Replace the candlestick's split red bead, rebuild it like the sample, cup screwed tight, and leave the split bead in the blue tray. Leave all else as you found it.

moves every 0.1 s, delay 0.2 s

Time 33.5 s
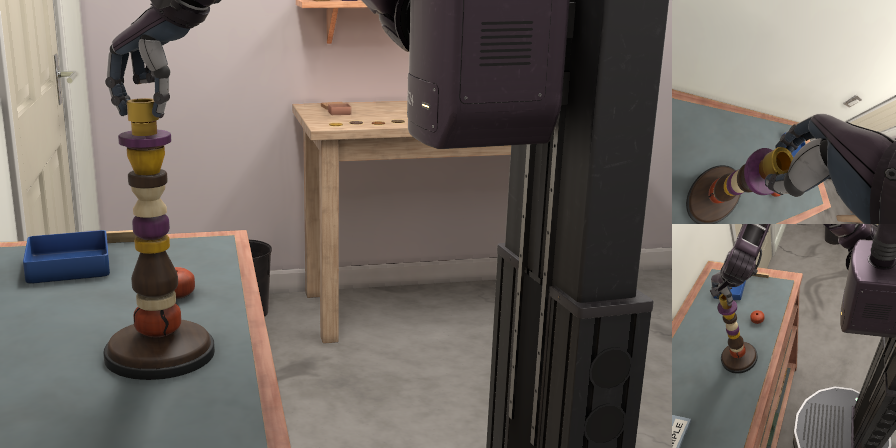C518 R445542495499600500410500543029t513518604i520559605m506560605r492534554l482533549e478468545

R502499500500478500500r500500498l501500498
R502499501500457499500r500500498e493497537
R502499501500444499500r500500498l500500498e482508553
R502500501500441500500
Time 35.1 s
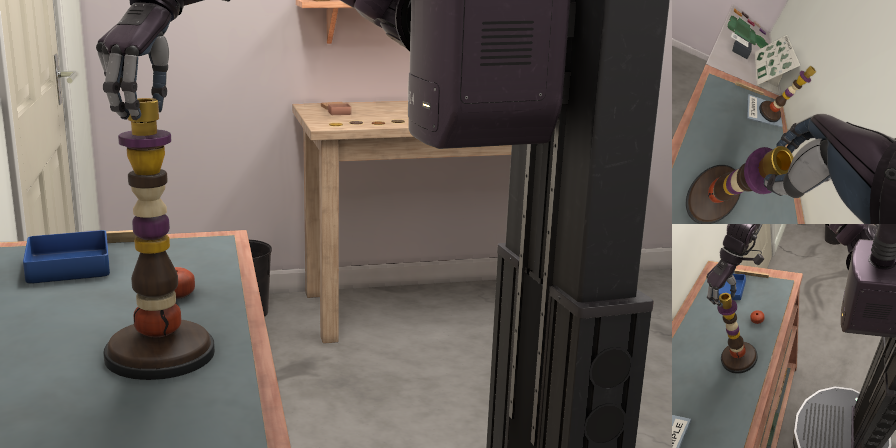C518 R446542495500600500442500419040t513513604i520565605m505566606r492534550l482533545e466480579

R501499499500557501500t500501500m500499500l500500503
R501500499500558501500t500501500
R501500499500557501500r500500501l500500502e517485447
R501500499500552500500e522485448
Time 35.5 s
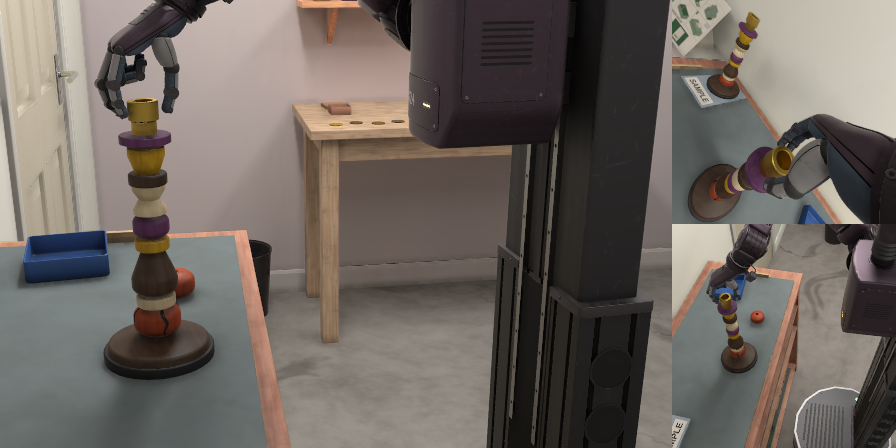C518 R446541495500600500404500472040t513513604i520566605m505565606r492534554l482533548e471471562

R502499499500543500500t500505500i500495500m500494500e525487454
R502499499500526500500
R501499500500511500500t500505500i500495500m500494500
R501500501500501500500t500504500i500499500m500499499
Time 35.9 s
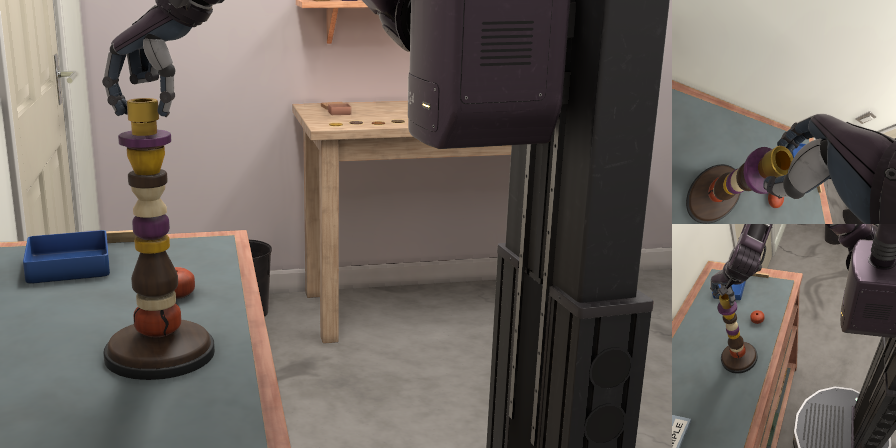C518 R446542495500600500407500538035t513515605i520563605m505563606r492534555l482533550e479467545

R501500500501490500500t500502500i500498500m500497499
R502500500501470500500t501513498i499494499m500493498r500500499l501500499e489502527
R501500500500452500500t501522493i499489497m500488496r500500498l501500498
R501500500499444499500t502526491i498486496m500486495e474517558
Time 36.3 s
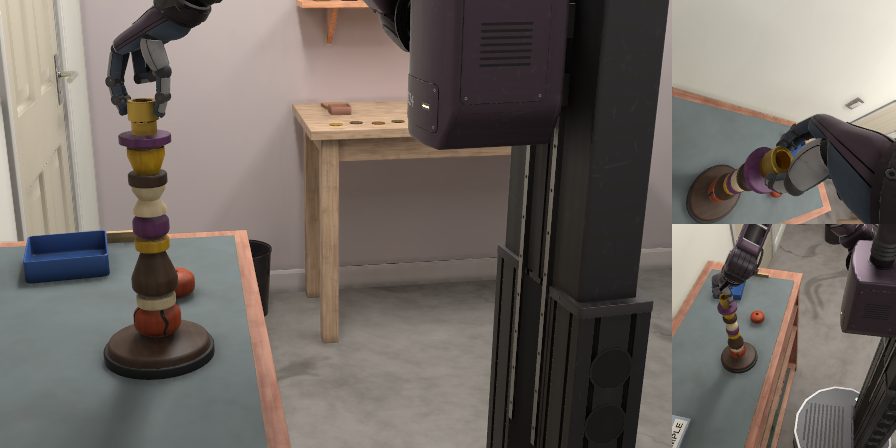C518 R446542495500600501406500533032t513517605i520562606m505561606r492534555l482533550e477467549

R501500500500442499500t501525491r500500498l500500498
R501500500500442500500t501525491i498485496m500484494r500500498l500500498
R502499499499442500500m500485495r500500498
R502499499499446500500r500500498l500500498
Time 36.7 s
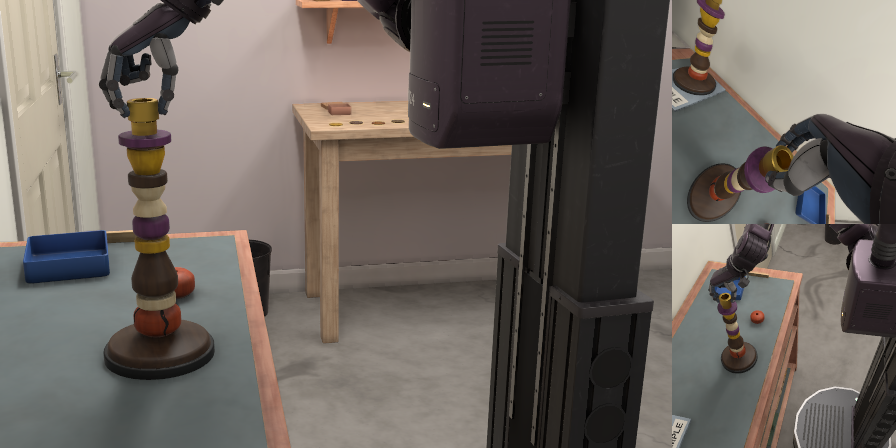C518 R446542495500600501410501457028t514519604i520560605m505560605r492534553l482533548e468475571

R501499499499452500500t500520495i499489498m500489497
R501499499499470500500t500507499i500497500m500496499r500500501l501500500
R501499499500490500500t501499500i500501500m500501500l500500501
R502500499501502500500t501498500i499504500m500503500
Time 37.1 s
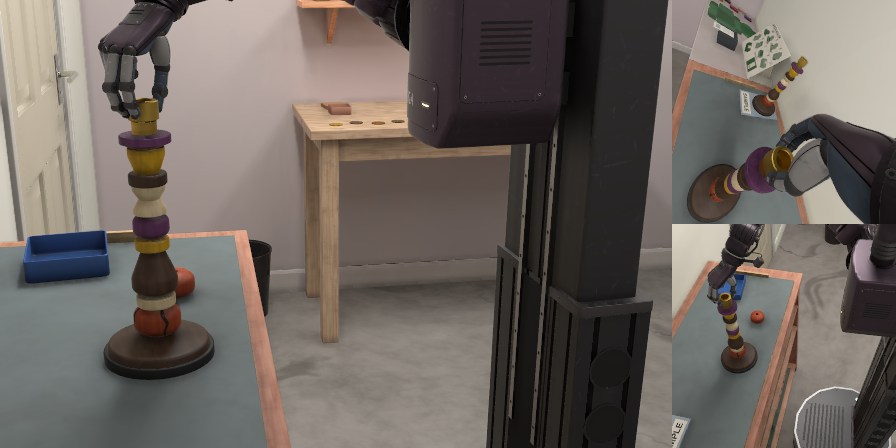C518 R446542495500600500460500408029t513519604i520560605m505560605r492534550l482533546e463486582

R502500499500509500500t500496500i499505500m500505500
R501500499500524500500
R501500499501540500500i500501500m500502500
R502499499501551501500r500500502l500500501
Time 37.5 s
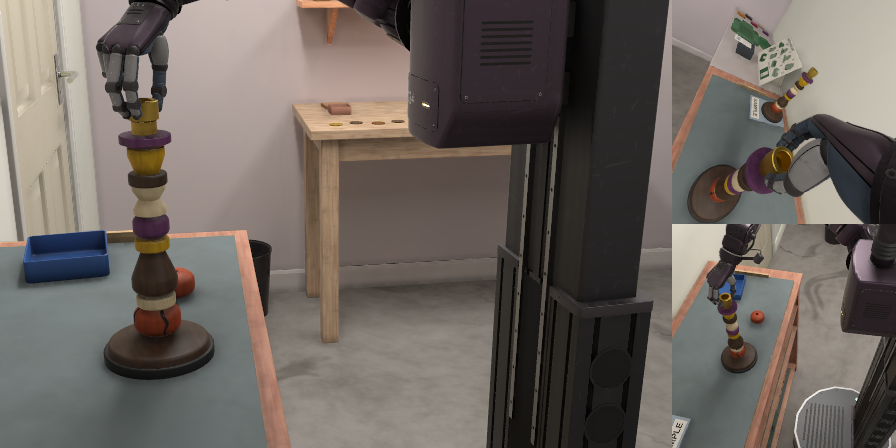C518 R446542495500600500455500411036t514516605i520564605m505564606r492534552l482533547e464483580

R502499498500556501500
R501499499500558501500t499499500l500500501
R500500499500558500500t499503500i500497500m500497500r499500502l500500503e515484448
R501500499501555500500t499505500i500495500m500494500e521483445
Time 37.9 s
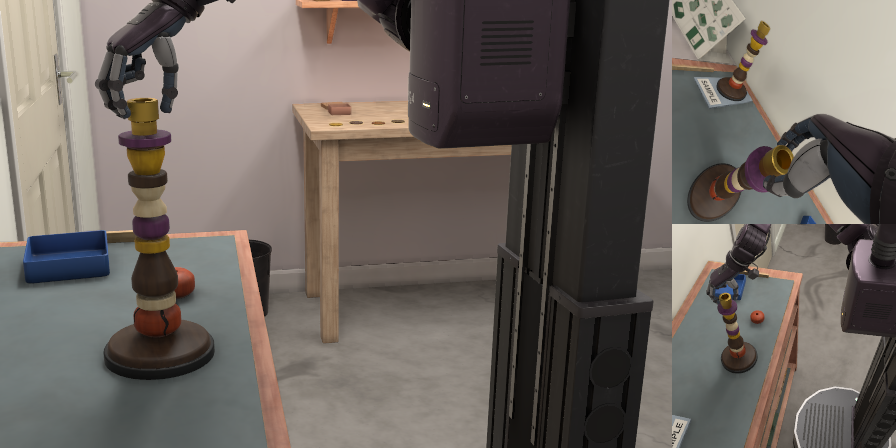C518 R446542495500600500404500473039t513514605i520565605m505566606r492533554l482533548e470473565

R502500499501552500500i500495500e527484445
R502499499501536501500t500502500i500495500m500494500
R502499499500516501500t501502499i500498499m500498499
Rt502512497i499493498m500493497r500501499l501500499
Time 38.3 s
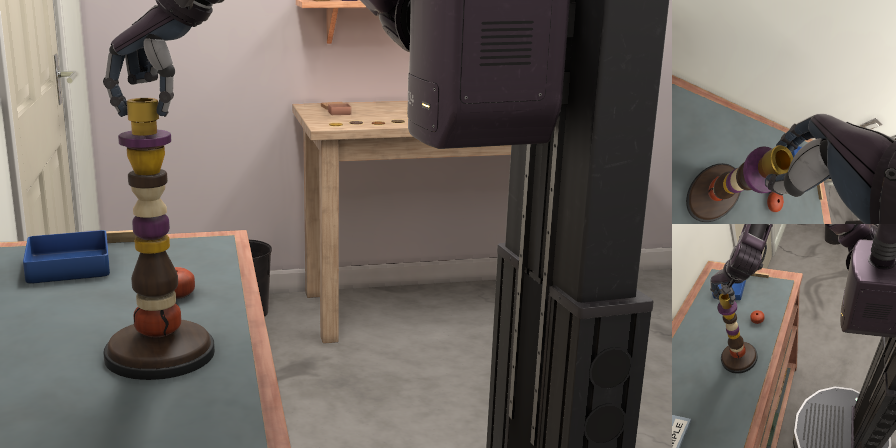C518 R446542495500600500408500540032t512517605i520561606m506562606r491533555l482533550e478467545

Rt503522494i499489497m499488495r500500497l501500498
Rt503527492i498487497m499486495
R502499500500484500500r500500498l500500498
R501499500500462500500i498486496r500500498l500500498e495495532
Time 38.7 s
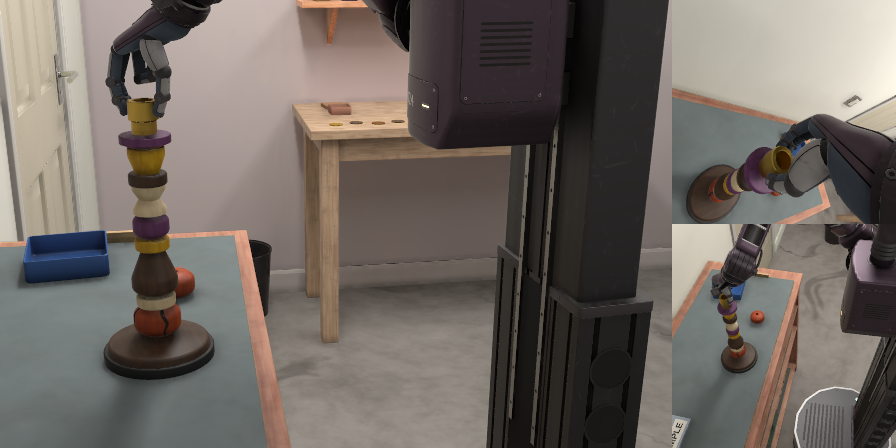C518 R446542495500600500410500543029t513518604i520560605m505560605r491534554l482533549e478467545

R502499500500447499500r500500498e481508551
R502499500500442500500t502526491r500500498l501500498e470525561
R501499500500441500500
R502499500499441500500t501525491r500500498l500501498
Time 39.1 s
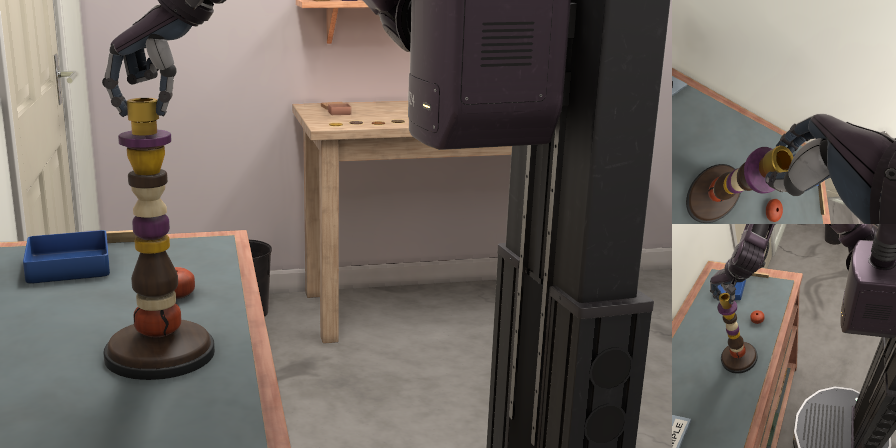C518 R446542495500600501400501490028t513519604i520560605m505560605r492533551l482533547e471471562

R502499499499444500500
R502499499499448500500
R502499499499457500500t500516496i499491498m500491497
R501499499500477500500t500503500i500499500m500498500r500500501
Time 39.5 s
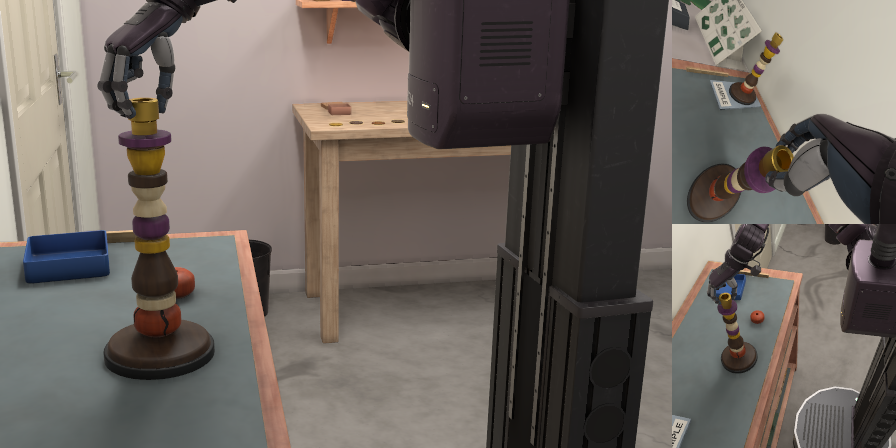C518 R446542495500600500446500416028t513519604i520560605m505560605r492533549l482534545e464483580

R502499499500494500500t501498500i500502500m500502500l500499501
R502499499500504500500t501497500i500504500m500504500
R502499499500513500500t500496500i500505500m500505500
R501500499501529500500t500497500i500503500
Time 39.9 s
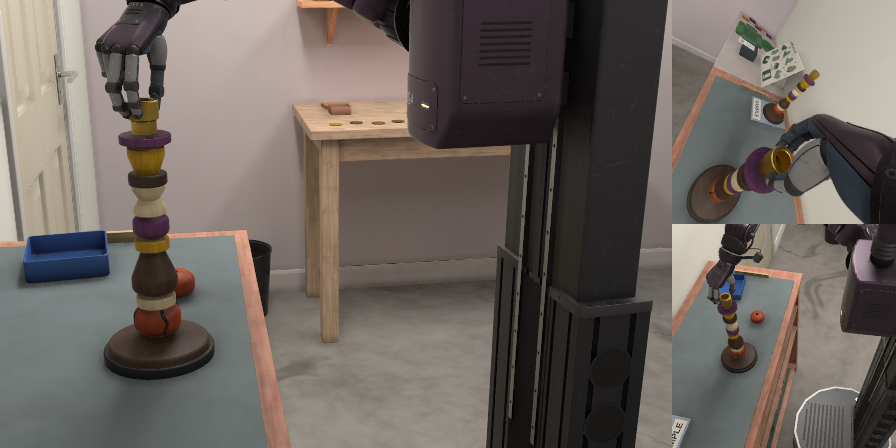C518 R446541495500600500463500407032t513517605i520562605m504562606r492533550l482534545e463487582

R501500499501544500500t500497500i500501500m500501500r500500501l501500501
R501500498501553501500t500499500r500500502l500500502
R501499498500556501500m501500500l500500503
R501499499500558501500t499500500r500500502
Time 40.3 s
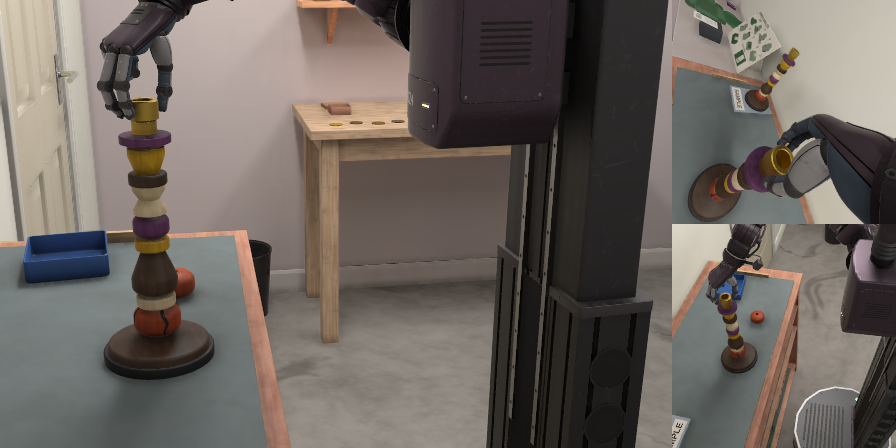C518 R446541495501600501425501434039t513514604i520565605m504565606r492533551l482533546e467477573

R501500500500557500500r500500502e517481447
R502500500501553500500l501500501e527477444
R502499499501546501500t500505500i500495500m500494500r500501503l501500502e529482449
R502499499500530501500
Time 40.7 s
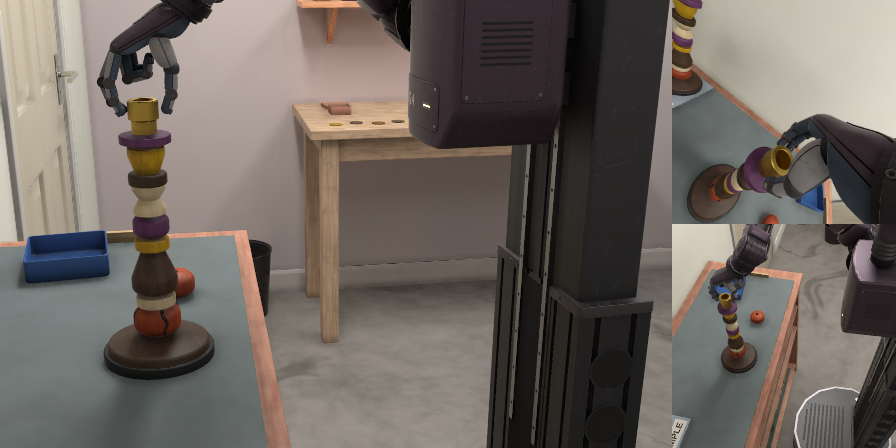C518 R446542495501600500401501516039t513513604i520565605m505565606r492533553l482533549e474469553

R501499499500514500500t500505500i500495500m500494500
R501500501500502500500t500504500i499500500m500499499
R501500501500494500500t500501500i499499500m500498499e502497503
R502500500500474500500t501511498i499495499m500494498r500500499l500500499
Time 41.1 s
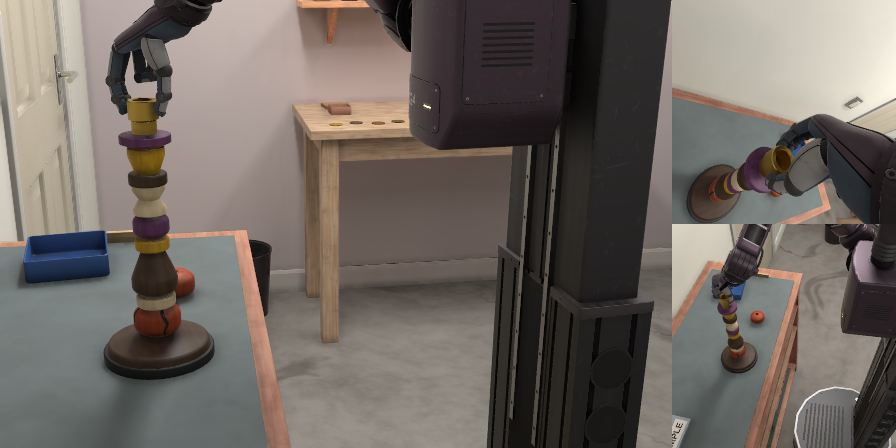C518 R446541495500600500410500543032t513517605i521561605m505561606r492534556l482533550e479467545

R502500499500454500500t501521494i499489498m499489497r500500497l500500498e486502541
R502500500500444499500t502527491i499486496m499486495e471519558
R501499500500441499500t501525492l501500498
R500499500499443500500i498485496m500484495r500500498l501500498
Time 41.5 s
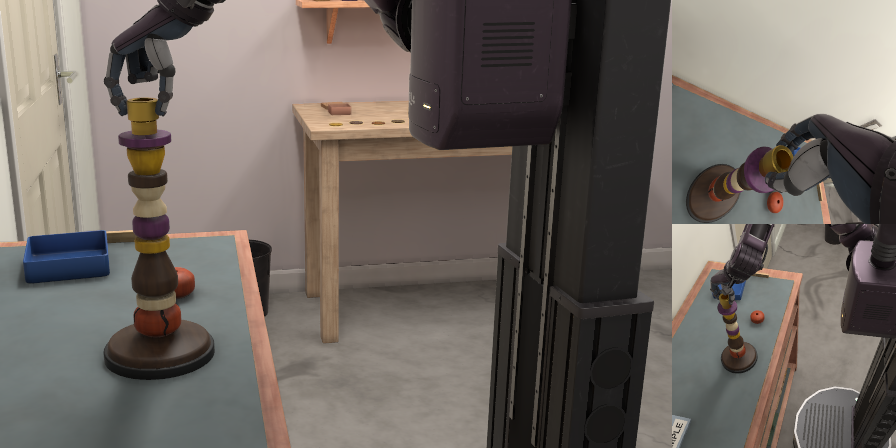C518 R446541495500600500400500500029t513520604i520561605m505561605r492534554l482533549e473469559

R501499499499442500500t500525491m500486495r500500498
R502499499499445500500t500526491r500500498l500500498
R502499499499450500500t500522493i499488497m500488496
R501499499499467500500t500509498i500495499m500495499l500500499
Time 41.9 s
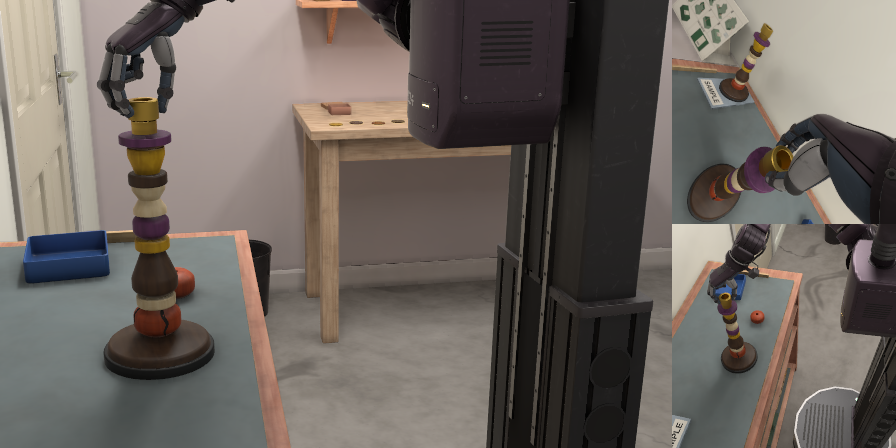C518 R446541495500600501432501427028t513519604i520560605m504560605r492534552l483533547e465480579

Rt501499500i500501500m500501500r500500501l500500501
R502499498500500501500t501497500i500503500m500503500
R502499499500507500500t500496500i500505500m500505500
R501500499501521500500i500504500
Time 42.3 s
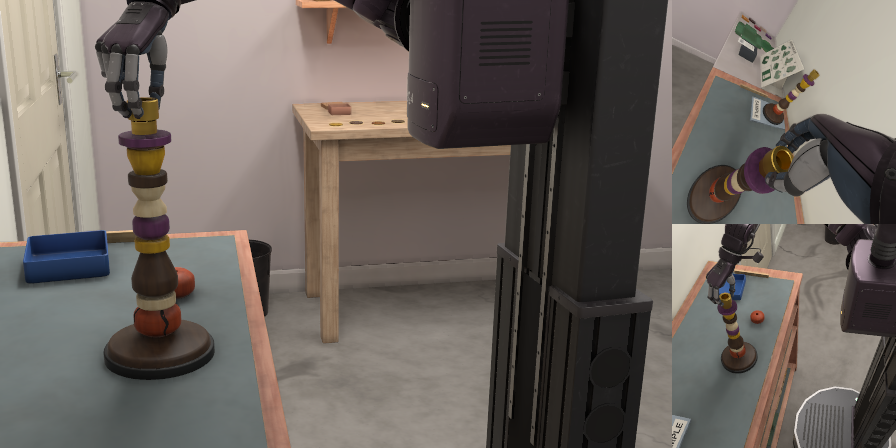C518 R446541495500600500464500407031t513517605i520561605m504561606r492534551l482533546e463486582

R501501499501538500500t500497500i500501500m500502500e509477483
R502500498501549500500r500500502l500500501
R502499498500555500500m501500500
R501499499500557501500t499500500l500500501e514477454
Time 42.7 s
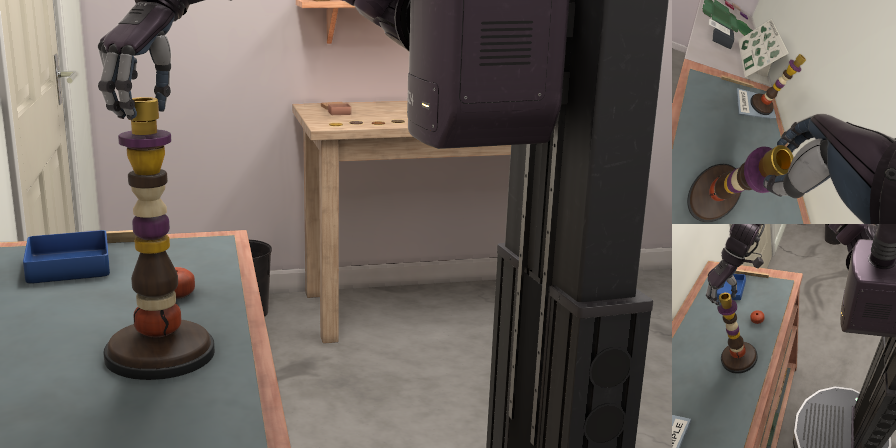C518 R446542495501600501425501434039t513514604i520565605m504565606r492534552l482533547e466478575

R501500500500559501500i500501500r500500502l500500501
R501500500501556501500t499505500i500495500m500494500l500499502e523479444
R501500500501554500500t500505500e528480443
R502498498500540501500t500505500m500494500
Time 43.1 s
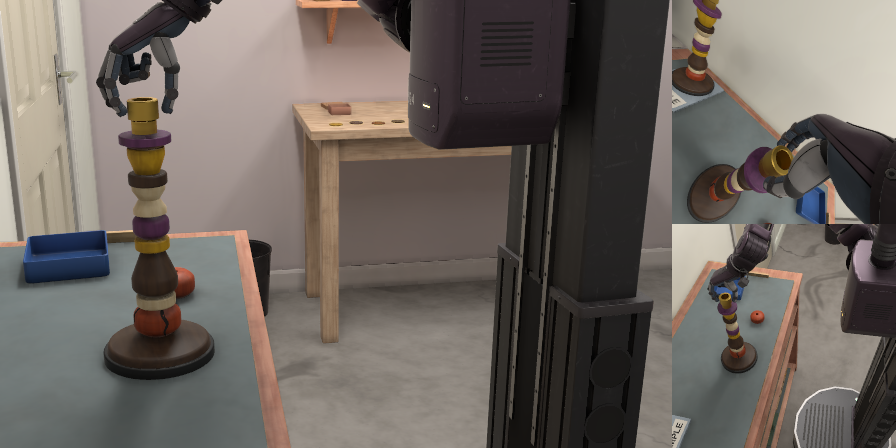C518 R446542495500600500400500508037t512514605i520564605m505564606r492534555l482533549e473470556

R502499498500521501500t500499500i499500500m500494500
Rt501504499i499497499m500495498
Rt502515496i499492498m500491496r500500498l500501498
Rt503526492i499488497m500488495l501500498
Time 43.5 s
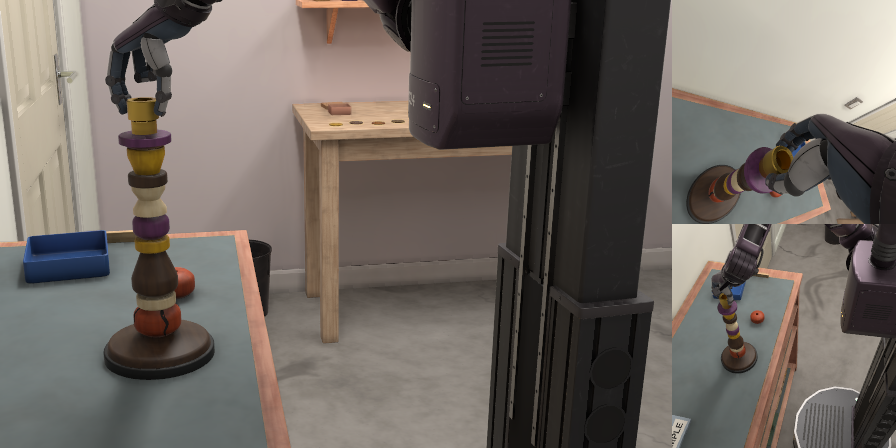C518 R446541495499600500410499543032t512516605i520561605m505560606r492534555l482532550e478468545

R502499499500488500500t502524493i499490498m500490496r500500497l501501498e501496509
R501499500500466499500i499489498m499489496l501501498
R502499500500449499500m499488496r500500498e484505547
R502499500500442500500t501523493i498488497r500500498l500500498
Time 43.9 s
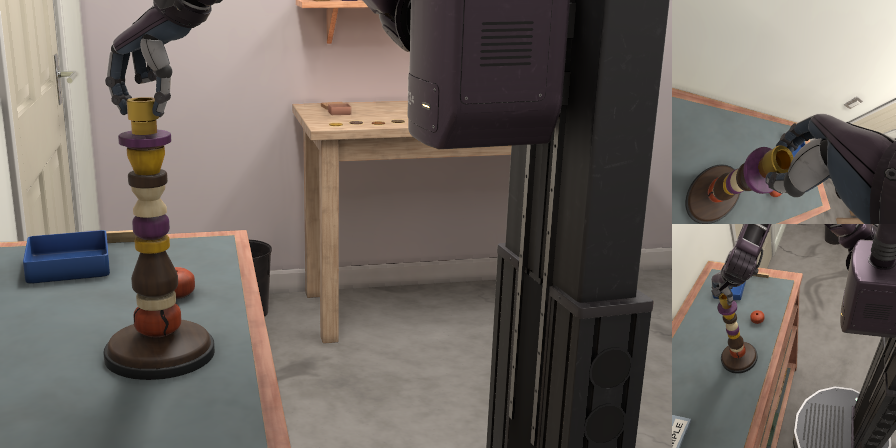C518 R446541495500600500405500533029t513519604i520560605m505560605r492534553l483533548e477467550

R501499499499441500500t501525492i498487497m500486495r500500498l500500498
R502499499500442500500r500500498
R502499499500443500500r500500498l500500498
R502499499499446500500r500500498
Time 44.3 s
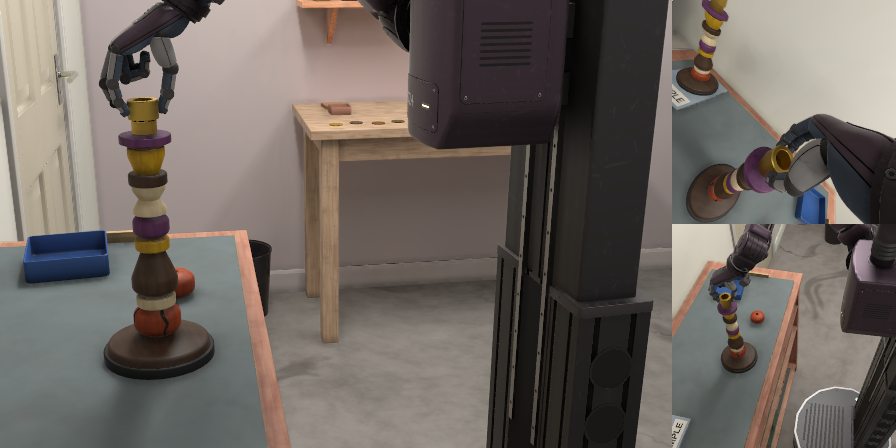C518 R446541495500600500411500454028t513519604i520560605m504560605r492534550l482534545e469473571

R502499499499454499500t500518495i499491498m501490497
R502499499499473500500t500505499i500497499m500497499r500500501l500500501
R502499498500491500500t500499500i500501500m500501500
R502499498501502500500t500497500i500504500m499503500
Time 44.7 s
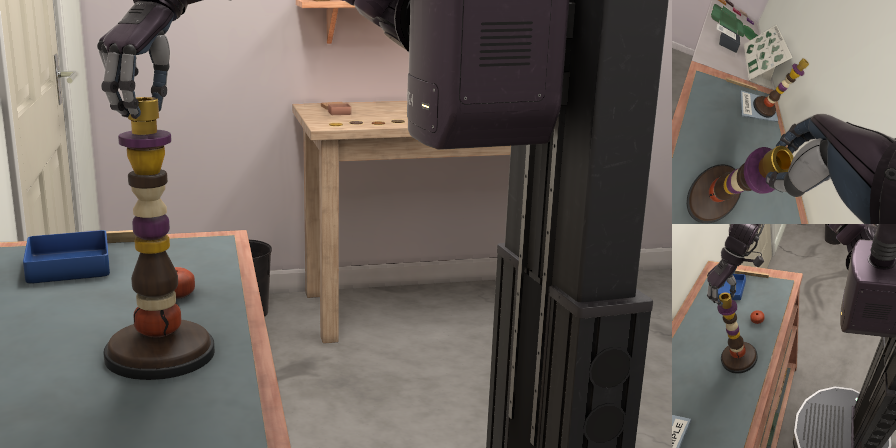C518 R446541495500600500463500407029t513518604i520560605m505560606r492534549l482534544e464485582

R502499499501510500500t500496500i500505500m500505500
R502500500500525500500t501497500i500504500
R501500499500540500500i500501500m500502500r500500501l500500501
R501500499501550501500t500499500r500500502
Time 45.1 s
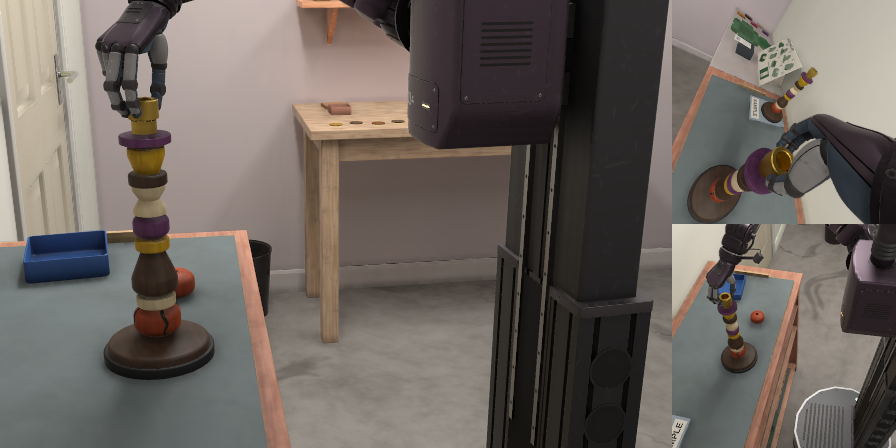C518 R446541495501600500455501411037t513515604i520565605m504564606r492534550l482534545e465481580

R501500499501555501500m501500500l500500501
R501500499500558501500r500500502l500500501
R500499499500559501500l500500501
R501499499501555500500r500500502l500500501e517488448
